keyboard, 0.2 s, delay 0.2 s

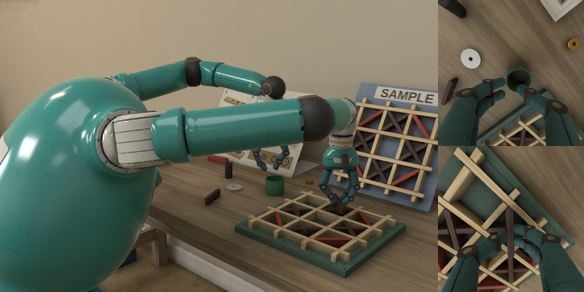R 319 475 1135, 4 100 -1, 100 -4 5, 6, tips 0 -13 144, 12 10 146, -12 10 146. L 157 447 1333, -1 100 1, 100 1 2, 18, tips 0 18 146, 12 -17 146, -12 -17 147. Base. Camera 1320, 0 28 96, 100 0 0

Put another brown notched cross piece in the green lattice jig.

R> f4 x6
